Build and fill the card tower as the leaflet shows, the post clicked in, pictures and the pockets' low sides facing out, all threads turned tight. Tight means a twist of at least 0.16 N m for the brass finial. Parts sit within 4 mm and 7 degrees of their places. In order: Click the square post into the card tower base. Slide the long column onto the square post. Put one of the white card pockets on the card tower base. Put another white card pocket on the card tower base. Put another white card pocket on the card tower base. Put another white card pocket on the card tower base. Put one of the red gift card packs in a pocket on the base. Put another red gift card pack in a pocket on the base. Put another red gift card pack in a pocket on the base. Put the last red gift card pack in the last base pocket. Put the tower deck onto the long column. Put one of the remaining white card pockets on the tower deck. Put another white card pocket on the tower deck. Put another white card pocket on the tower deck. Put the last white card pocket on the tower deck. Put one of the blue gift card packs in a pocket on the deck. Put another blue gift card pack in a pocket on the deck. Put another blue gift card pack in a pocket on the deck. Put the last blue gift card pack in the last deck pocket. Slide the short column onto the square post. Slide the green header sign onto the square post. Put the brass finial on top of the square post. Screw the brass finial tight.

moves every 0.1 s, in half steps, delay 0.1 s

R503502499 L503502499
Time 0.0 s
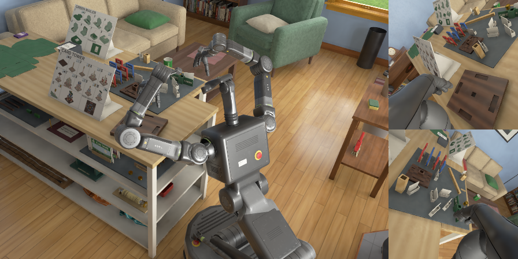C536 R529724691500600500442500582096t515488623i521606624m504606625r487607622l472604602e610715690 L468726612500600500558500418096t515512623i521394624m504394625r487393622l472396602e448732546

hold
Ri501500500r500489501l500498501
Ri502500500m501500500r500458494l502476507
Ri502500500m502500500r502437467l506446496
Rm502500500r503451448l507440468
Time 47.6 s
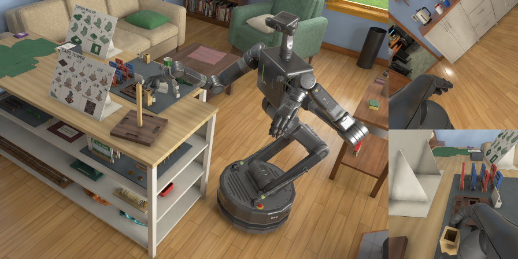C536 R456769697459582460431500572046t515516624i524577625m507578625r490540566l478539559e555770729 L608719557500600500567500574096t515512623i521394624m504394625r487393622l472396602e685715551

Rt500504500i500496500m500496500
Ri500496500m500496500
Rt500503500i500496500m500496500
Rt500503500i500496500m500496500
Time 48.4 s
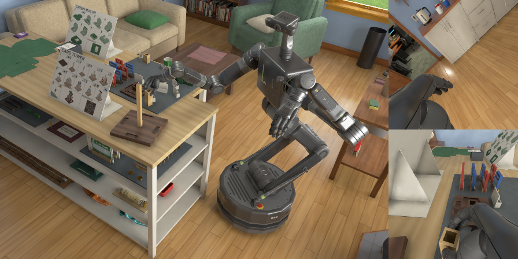C536 R456769697459582460431500572030t515523624i524567625m507568625r490540566l478539559e555770729 L608719557500600500567500574096t515512623i521394624m504394625r487393622l472396602e685715551

Rt500508499i499497499m499498499r500500498l501500499
Rt501514497i499494498m500496498r500500497l501500497
Rm500495498
Rt501512497i499493498m500494498r500500497l501500497
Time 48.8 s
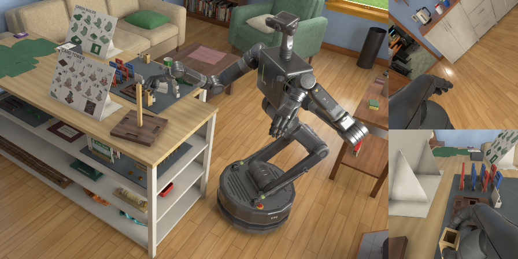C536 R456769697459582460431500572028t515524624i523567625m506567625r490540564l479539558e555770729 L608719557500600500567500574096t515512623i521394624m504394625r487393622l472396602e685715551

Ri499493499r500500497
Rr500500497l500500498
Rr500500497l500500498
hold
Rr500501497l500501498
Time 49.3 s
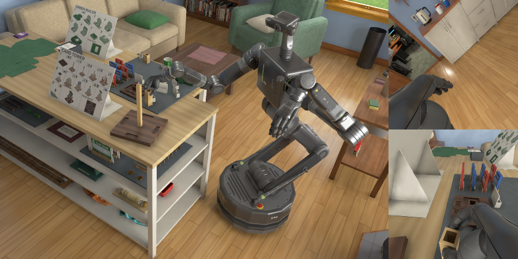C536 R456769697459582460431500572027t515524624i523567625m506567625r491540559l479540554e555770729 L608719557500600500567500574096t515512623i521394624m504394625r487393622l472396602e685715551

hold
hold
R500488500r499501499l500501499
R501468498499500502500
R499442493499498502500
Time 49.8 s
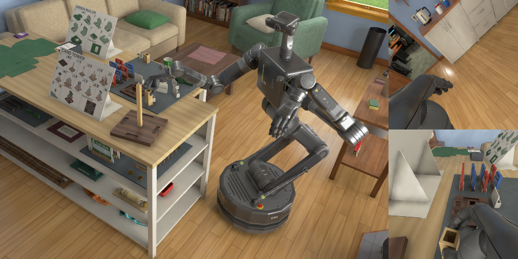C536 R456769697459582460431500572027t515524624i523567625m506567625r490541557l479541552e555770729 L608719558500600500567500574096t515512623i521394624m504394625r487393622l472396602e685715551

R500426487499496502500t500512497r500502499l500501499
R498408475501494503500e462452487
R501400465500492504500e456440500
R499398460500492504500e456434495
